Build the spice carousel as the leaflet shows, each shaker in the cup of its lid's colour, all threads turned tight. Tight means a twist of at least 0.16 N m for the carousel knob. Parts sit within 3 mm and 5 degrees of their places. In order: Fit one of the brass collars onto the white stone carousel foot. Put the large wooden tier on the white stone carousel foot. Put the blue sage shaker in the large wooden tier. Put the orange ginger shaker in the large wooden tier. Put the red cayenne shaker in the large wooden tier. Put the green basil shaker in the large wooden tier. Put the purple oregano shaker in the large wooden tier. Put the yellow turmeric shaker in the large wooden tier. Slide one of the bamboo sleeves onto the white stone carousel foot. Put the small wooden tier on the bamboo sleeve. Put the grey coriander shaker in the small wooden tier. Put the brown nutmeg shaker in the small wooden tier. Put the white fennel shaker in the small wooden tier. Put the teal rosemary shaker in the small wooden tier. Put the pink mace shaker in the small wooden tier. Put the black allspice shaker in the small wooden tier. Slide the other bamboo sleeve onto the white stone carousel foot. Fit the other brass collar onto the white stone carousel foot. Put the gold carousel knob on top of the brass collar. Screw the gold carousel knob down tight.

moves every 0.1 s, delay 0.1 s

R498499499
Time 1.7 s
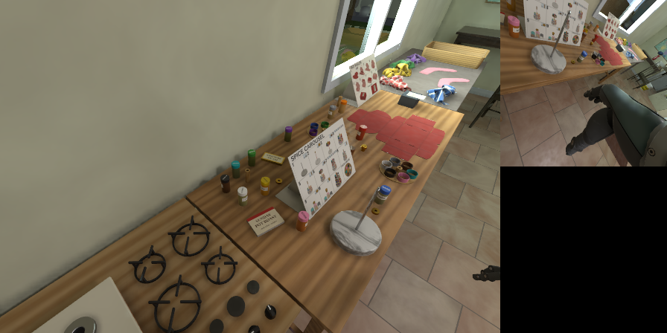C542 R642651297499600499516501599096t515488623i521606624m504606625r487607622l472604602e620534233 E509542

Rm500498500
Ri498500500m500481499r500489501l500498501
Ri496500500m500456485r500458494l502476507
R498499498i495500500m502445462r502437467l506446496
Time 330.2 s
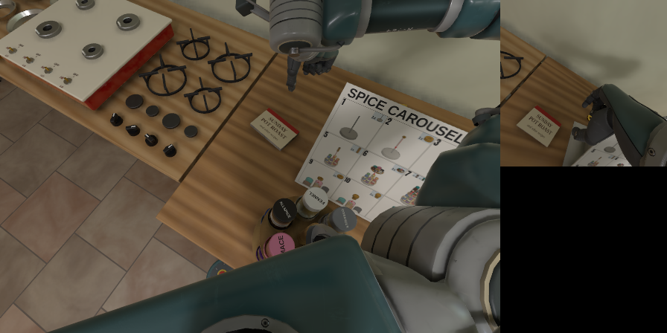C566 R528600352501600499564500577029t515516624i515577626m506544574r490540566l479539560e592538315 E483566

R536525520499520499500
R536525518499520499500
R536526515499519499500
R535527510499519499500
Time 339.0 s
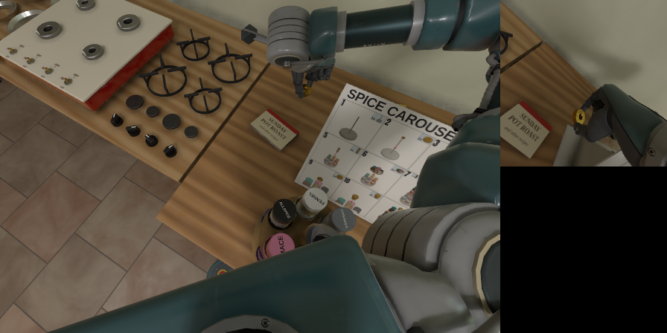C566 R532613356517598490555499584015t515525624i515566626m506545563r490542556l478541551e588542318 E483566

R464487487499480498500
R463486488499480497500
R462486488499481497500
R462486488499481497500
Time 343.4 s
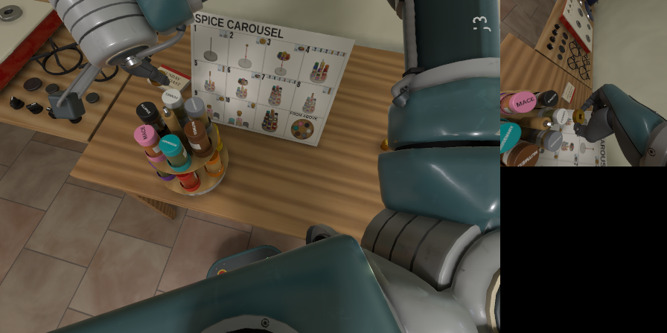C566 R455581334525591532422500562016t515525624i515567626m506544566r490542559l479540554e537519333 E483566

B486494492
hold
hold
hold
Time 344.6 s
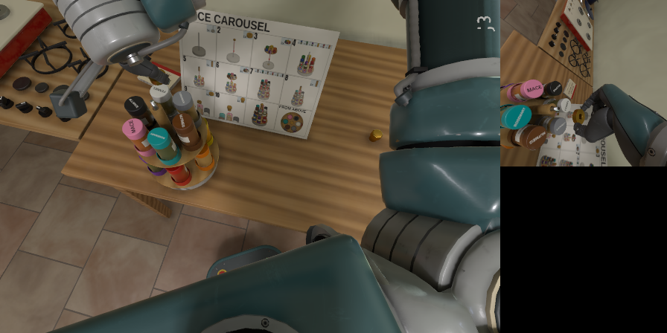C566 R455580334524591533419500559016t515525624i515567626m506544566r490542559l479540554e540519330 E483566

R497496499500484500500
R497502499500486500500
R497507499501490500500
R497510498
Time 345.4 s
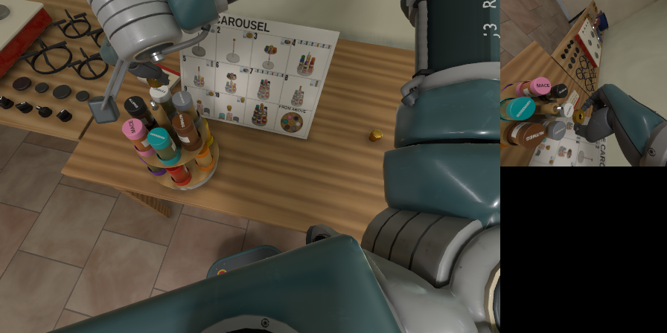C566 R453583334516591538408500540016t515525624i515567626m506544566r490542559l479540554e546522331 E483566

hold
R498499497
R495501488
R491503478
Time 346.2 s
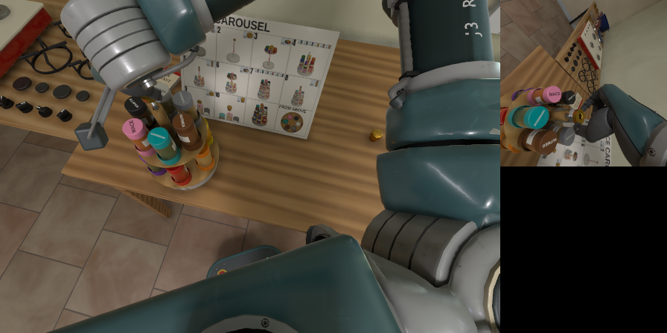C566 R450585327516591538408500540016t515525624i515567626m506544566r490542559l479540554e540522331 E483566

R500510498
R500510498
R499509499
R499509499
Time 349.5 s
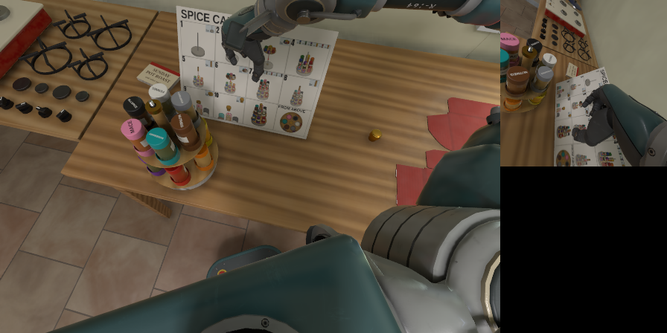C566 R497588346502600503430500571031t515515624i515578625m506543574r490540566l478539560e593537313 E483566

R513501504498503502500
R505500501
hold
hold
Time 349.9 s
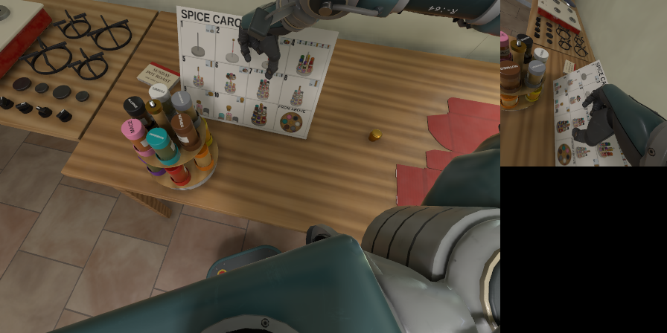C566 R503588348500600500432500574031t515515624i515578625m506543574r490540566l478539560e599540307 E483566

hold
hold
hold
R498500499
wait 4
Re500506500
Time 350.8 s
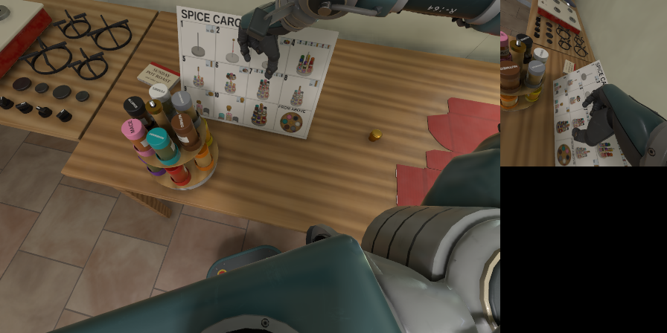C566 R502588348500600500432500574031t515515624i515578625m506543574r490540566l478539560e599539308 E483566

Re500514501
Re502522501
Re501522501
hold
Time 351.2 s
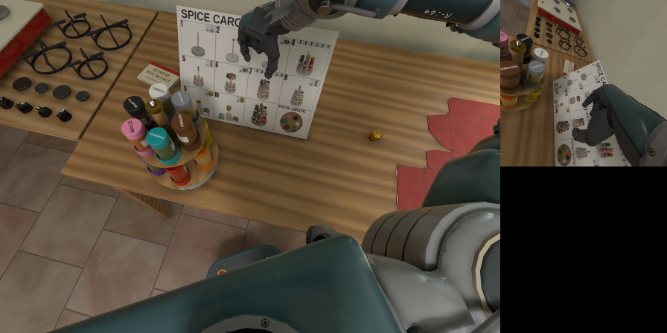C566 R502588348500600500432500574031t515515624i515578625m506543574r490540566l478539560e599545308 E483566

hold
hold
hold
hold
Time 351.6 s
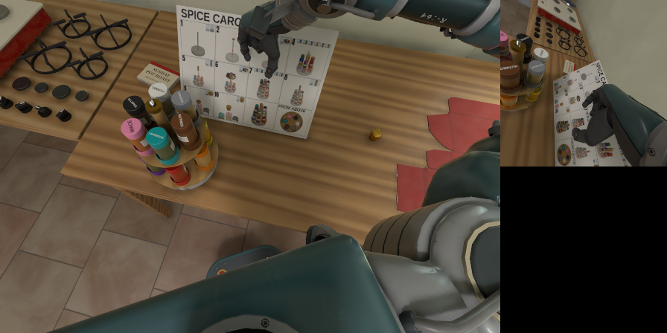C566 R502588348500600500432500574031t515515624i515578625m506543574r490540566l478539560e599547309 E483566

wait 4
R500500499
Re496531503
hold
R499499498500500499500
Re496532502
Re485575506
R501502499e466609505
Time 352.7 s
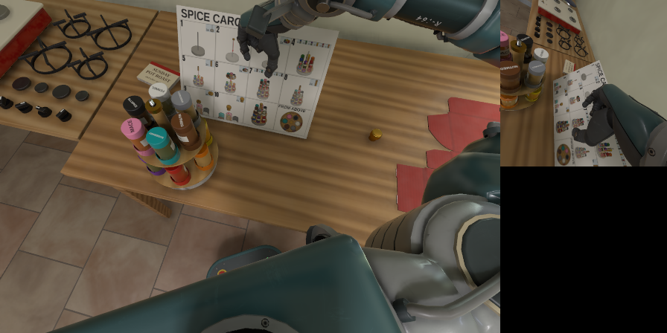C566 R502587348501600500432500573031t515515624i515578625m506543574r490540566l478539560e598550310 E483566

Re438631501
Re434617495
hold
hold
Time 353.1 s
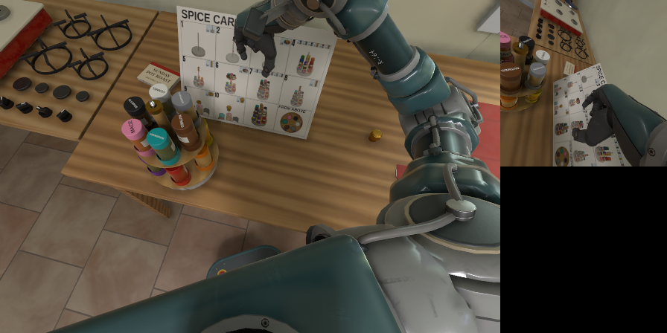C566 R501588348500600501431499573031t515515624i515578625m506543574r490540566l478539560e582586312 E483566

R510501498500504499500e510497495
R516503498500506499500e528485491
R527515498500510500500e545480477
R536526498500513500500e550484463
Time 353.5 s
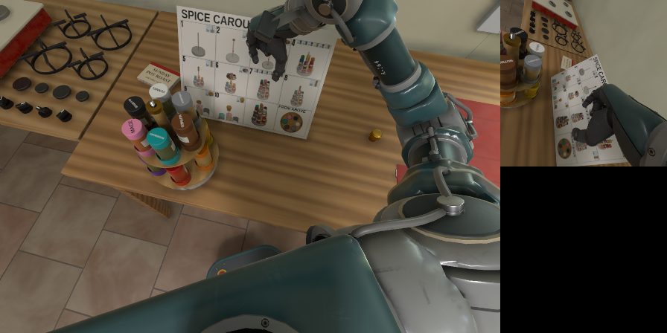C566 R507589348500600499437501578031t515515624i515578625m506543574r490540566l478539560e583591308 E483566

R543531498500515500500e548488454
R545531498501516500500e542486452
R542527498501516499500e539476457
R540523498500515499500e539456462
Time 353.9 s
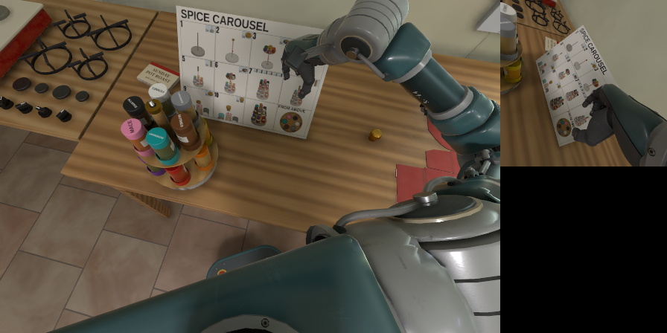C566 R525603348500600499456500590031t515515624i515578625m506543574r490540566l478539560e602585291 E483566

R536520498500513500500e530455468
R532518498500512500500e519476471
R530517498500511500500e508504472
R532518499500512500500
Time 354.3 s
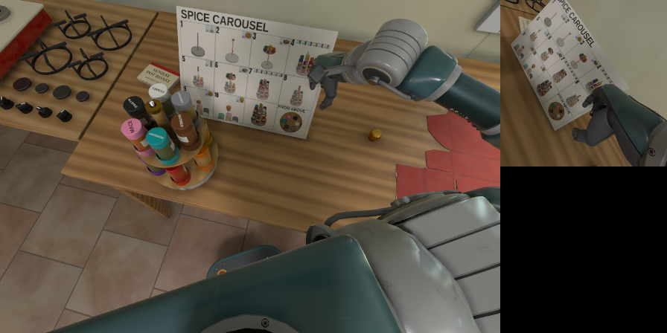C566 R541611348500600499474500597031t515515624i515578625m506543574r490540566l478539560e614571278 E483566

R541523498500515499500
R548526497500517499500
R551528496500518499500
R550528497500518499500
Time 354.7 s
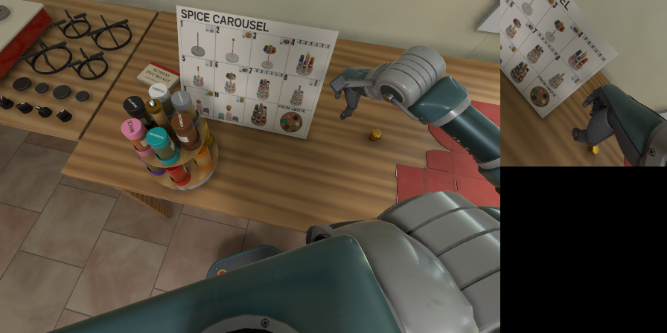C566 R559621347499600500496500600031t515515624i515578625m506543574r490540566l478539560e614582263 E483566

R549528498500518499500
R549527498500518500500
R550526498500518500500
R548526498500517499500
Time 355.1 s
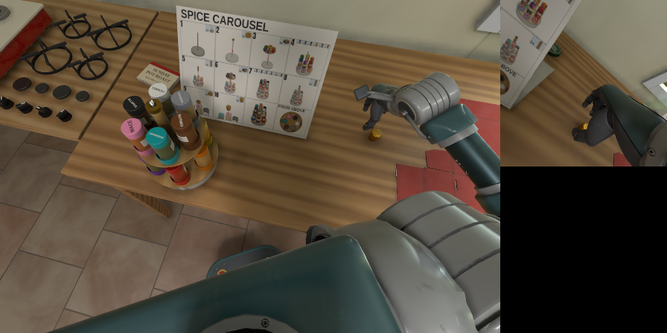C566 R580632347499600499522501597031t515515624i515578625m506543574r490540566l478539560e611590249 E483566

R539525498500515499500e491512489
R527523499500511499500e492512493
R513517500
R504511499500502500500
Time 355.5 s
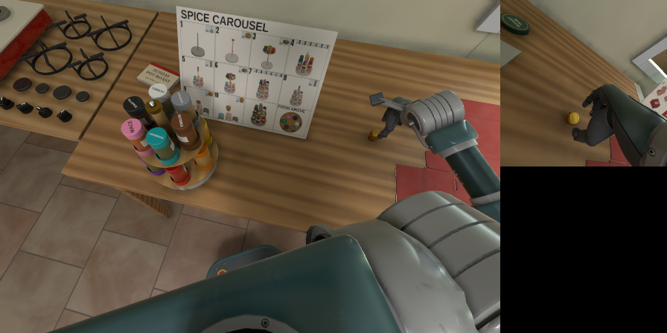C566 R595643347500600499540501591031t515515624i515578625m506543574r490540566l478539560e608595244 E483566

R501505499
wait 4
R499499500
hold
R499499500
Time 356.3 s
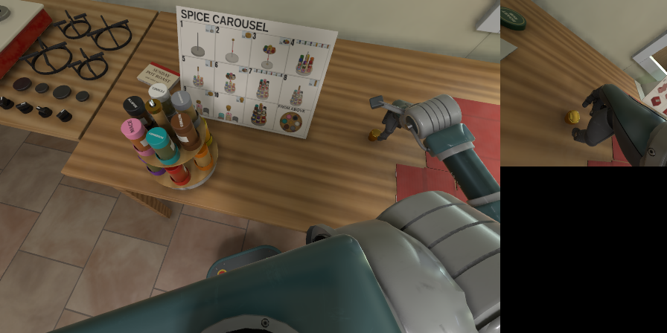C566 R596645347499600499541501591031t515515624i515578625m506543574r490540566l478539560e607596244 E483566

hold
hold
R498506502
R498513503t500503500i500497500
R498516502t500505500i500495500
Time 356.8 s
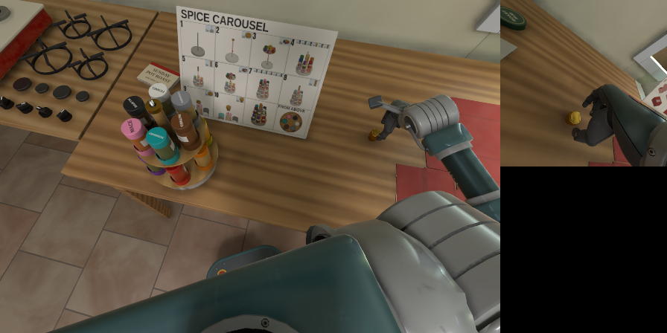C566 R596647348499600499541501591031t515515624i515578625m506543574r490540566l478539560e607596244 E483566

R499515501
R499512499t500504500i500495500
R499509499t500503500i500495500
Rt500503500i500495500
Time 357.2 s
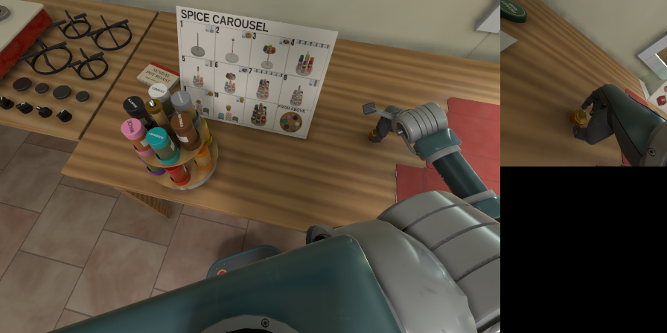C566 R596653348499600499541501591023t515520624i515573625m506543574r490540566l478539560e606598245 E483566

Rt500503500i500495500
Rt500503500i500495500
Rt500503500i500495500
Rt500499500i500499500
Rt500507499i501492498m500500499r500501499l500500499
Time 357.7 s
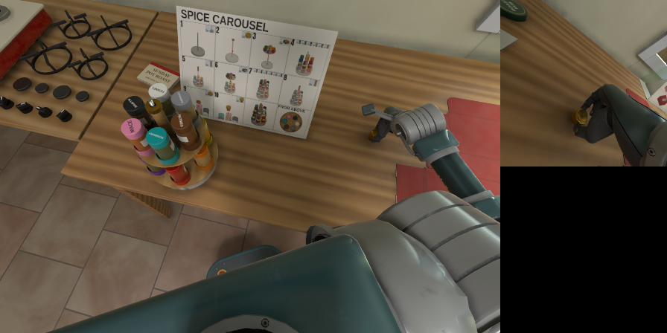C566 R596653348499600499541501591018t515523624i515567626m506543574r490540566l478539560e606598245 E483566

Rt501515497i502486496m500500497r500500497l501500497
Rt502521495i503481494
R499498499m500500497r500500497l501501497
R495489499t502520495i503480494m500500497r500500497l501501497
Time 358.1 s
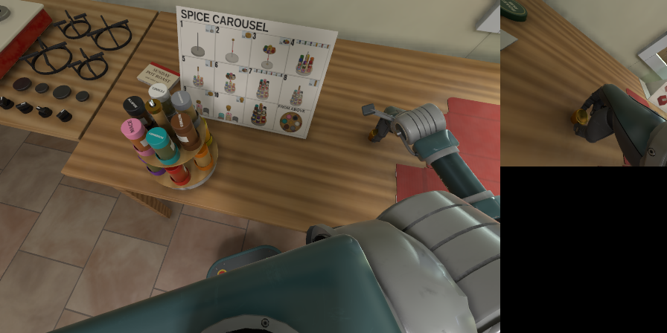C566 R596653348499600499541501591015t515525624i515566625m507543572r490540563l479539557e606598245 E483566

R489478499m500500497e502498502
R477468499500499500500t502520494m500500497r500500497l500500498e502497505
R465463499500498500500e503496510
R459460499500497500500m500500497r500501497l500500498e504495516
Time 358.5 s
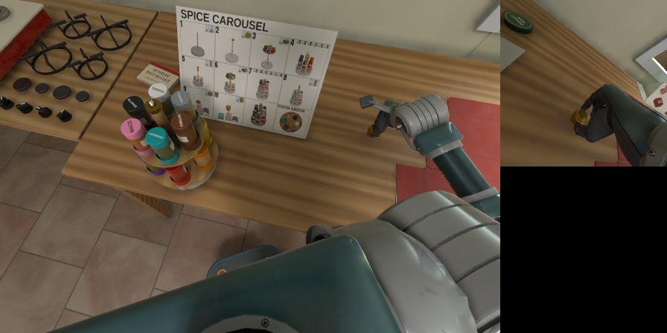C566 R589644348499600499540501591015t515525624i515566625m507543568r490540560l479540554e606597246 E483566

R457462498500496500500
R456462498500494500500i503480493m500500497l500501498
R456462497500493500500
R455463497500492500500m500501498r499501499e504489532
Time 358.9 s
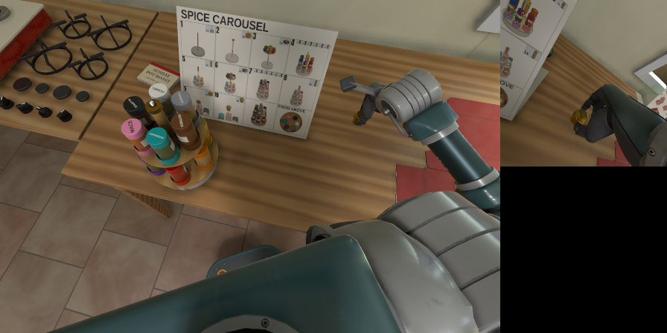C566 R571627347500600500534500594015t515525624i515566625m507544565r490541557l479540552e608595254 E483566

R454464497500491500500e502488536
R453465497499490501500m500501499r500501499l500501499e500485540
R452466496499490501500e498484542
R452467496500489500500e492489543
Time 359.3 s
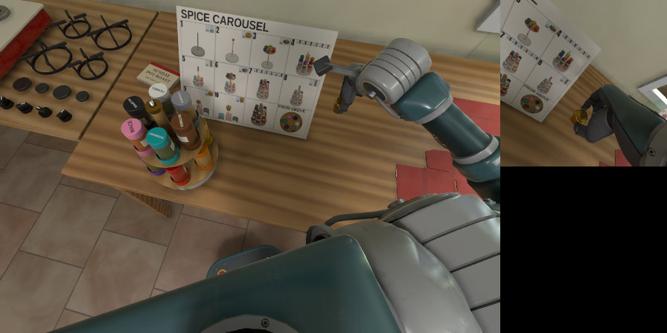C566 R552613346500600499521501598016t515525624i515566625m507545563r490542556l478541551e610589269 E483566

R452468496500487500500r500501499e483497544
R450468495500486501500
R449469495500485501500e474497547
R448470495500484501500e475487547
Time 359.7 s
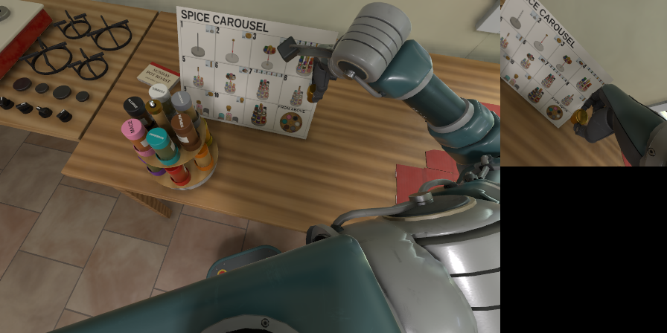C566 R532600343500600499502501600016t515525624i515566625m507545563r490543556l478542551e603587289 E483566

R449471495500483501500e475481544
R448473494500482501500e473478541
R448475493500481501500e474475537
R449477493500481501500e474473533
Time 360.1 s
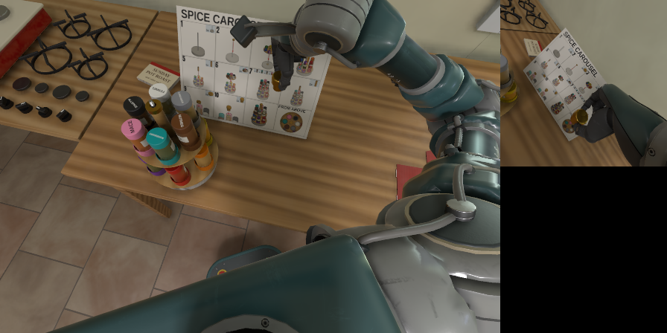C566 R511588341501600499477501597016t515525624i515566625m507545563r490543555l478542551e590580309 E483566

R451479493500481501500e476473528
R453482493500480501500e474482523
R454485493500480501500
R455488493500480501500
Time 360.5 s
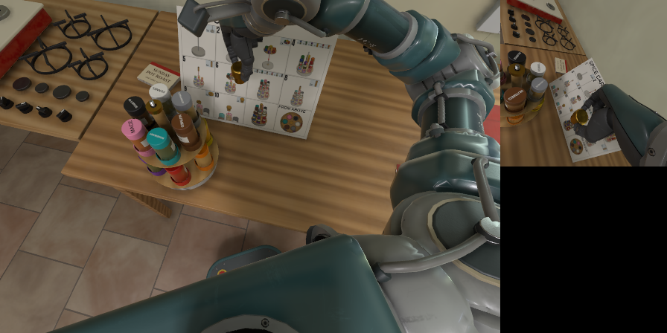C566 R491581339501600499450501587016t515525624i515566625m507545563r490543555l478542551e578570322 E483566

R456490493501481501500
R458493493500481500500
R460495493500480500500
R461497493500480501500
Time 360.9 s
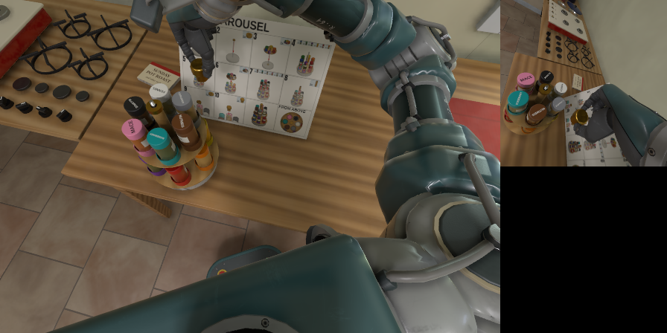C566 R473577336501600499428502569016t515525624i515566625m507545563r490543555l478542551e564569329 E483566

R462499493500481501500
R467501493501484501500
R473502494501487501500e480506502
R482501496500491500500
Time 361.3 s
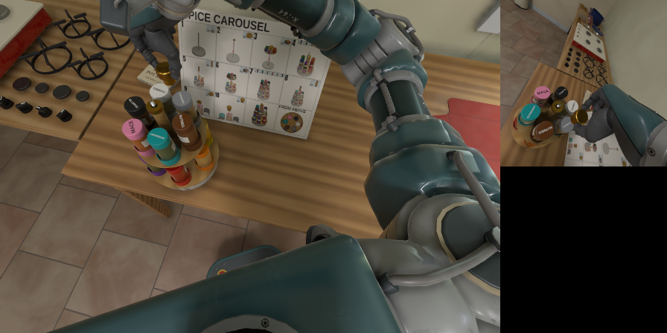C566 R458578334501600500412501548016t515525624i515566625m507545563r490543555l478542551e552569332 E483566

R489501497500494500500
hold
hold
hold
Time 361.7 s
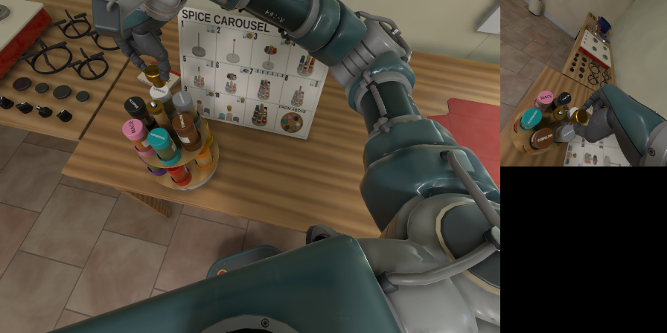C566 R455578333501600500409501541016t515525624i515566625m507545563r490543555l478542551e548570332 E483566

R499500498
hold
R499500497
R499500497
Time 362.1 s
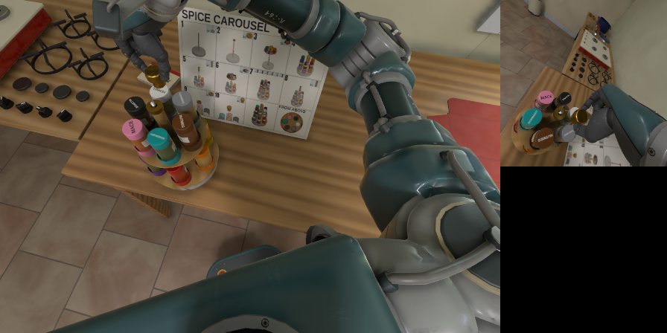C566 R454578333501600500409501541016t515525624i515566625m507545563r490543555l478542551e548570332 E483566

hold
hold
hold
Re504494501
Re512478503
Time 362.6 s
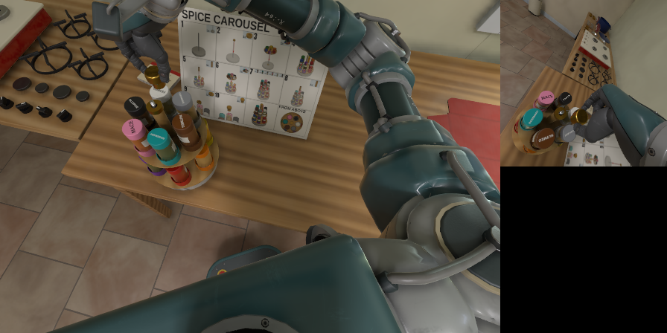C566 R454579333501600500409501541016t515525624i515566625m507545563r490543555l478542551e548570332 E483566

Rt500520494e518465504
Re519459503
R499499498e515462501
hold
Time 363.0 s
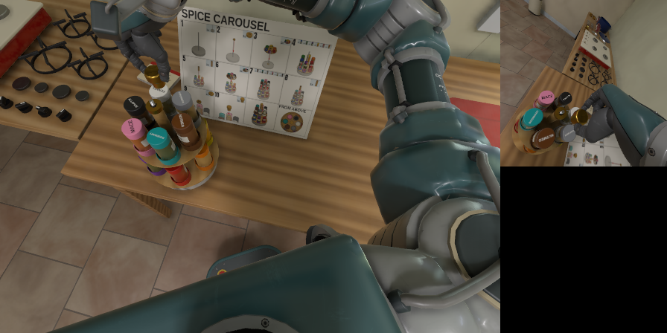C566 R454578333501600500409501542016t514525624i515566625m507545563r490543555l478542551e554557333 E483566

hold
R499500498500499500500
hold
hold
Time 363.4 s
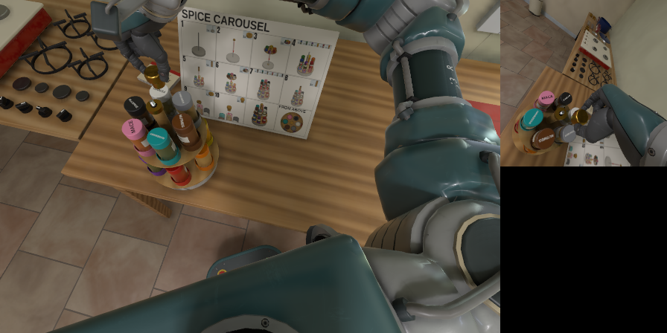C566 R454578332501600500409501541016t514525624i515566625m507545563r490543555l478542551e555552333 E483566

R499499498
Rt502520495e514445494
R499499499e516387481
Re510406479
hold
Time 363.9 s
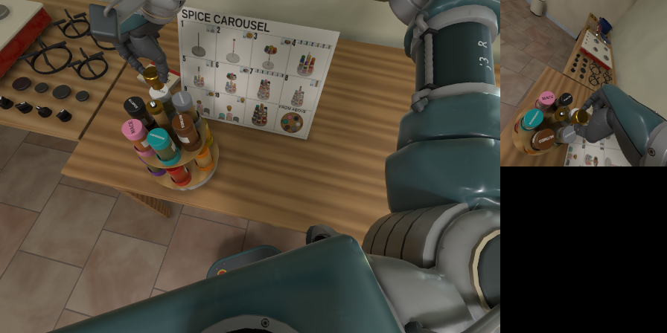C566 R454579332501600500408501540016t514524624i515566625m507545563r490543555l478542551e558533331 E483566

hold
hold
R492502491
R486504482t503521494i503481494
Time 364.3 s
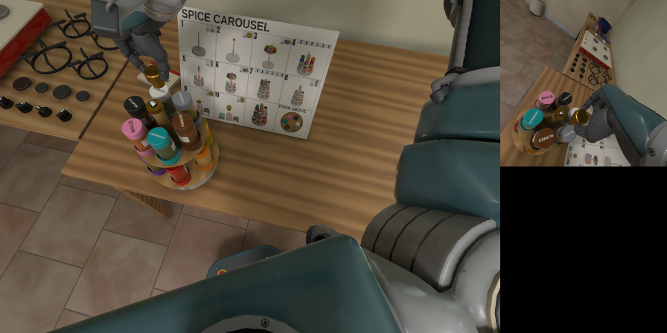C566 R454578333501600500409501541016t514524624i515565625m507545563r490543555l478542551e559521328 E483566

R486507482
R491508489
R497509495
R499509498
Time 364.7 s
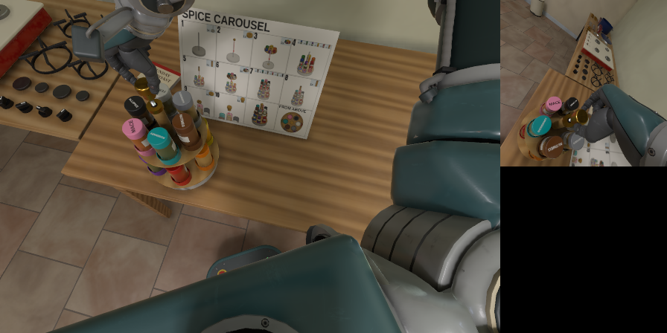C566 R450581327501600500409501541016t515525624i515566625m507545563r490543555l478542551e554521329 E483566

R500508499
R499507498
R499504498
hold
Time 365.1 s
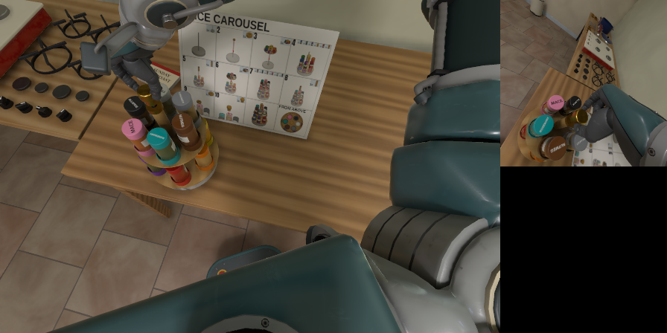C566 R450585327501600500409501541016t515525624i515566625m507545563r490543555l478542551e553523330 E483566

hold
hold
hold
R500499499
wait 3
R500500499
hold
hold
R501500499500520500500e491498501
R501500499499540500500
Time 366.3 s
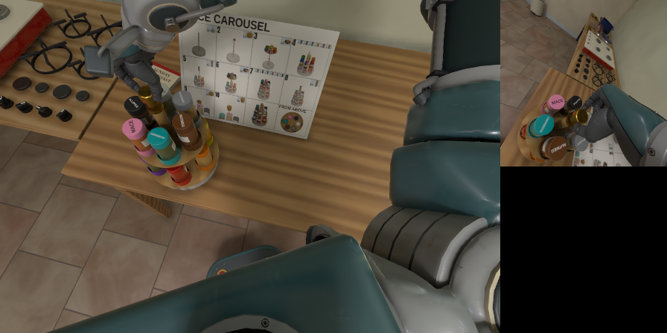C566 R450585327501600500409501541016t515525624i515566625m507545563r490543555l478542551e553523330 E483566

R501499498499552500500
R501499498500555500500
R500499497500557500500
R500499497500557499500e444488492
